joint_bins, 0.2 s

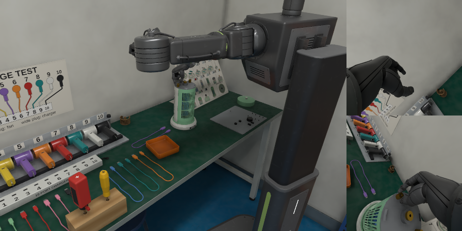R joints 87 -1 -114 74 63 -39 52, 538 150 1057, -1 0 -100, 74 67 -1, 0, tips 5 30 105, 21 46 106, 6 38 63, -9 34 57, -18 34 50. L joints 78 97 -84 130 33 -43 66, 487 387 1229, 42 4 -91, -90 -8 -42, 23, tips 13 -15 104, 13 -64 105, 6 -37 62, -8 -33 55, -18 -33 50. Torso joints 917. Base. Camera -588 836 1582, 76 -45 -48, -50 -87 2

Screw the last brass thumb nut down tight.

128 128 128 128 128 128 128 0 130 128 128 127 128 128 128 128 128 128 128 128 128 128 128 128 128 128 128 128 128 128 74 128 128 128 128 128 128 128 128 128 128 128 128 128 128 128 128 128 128 128
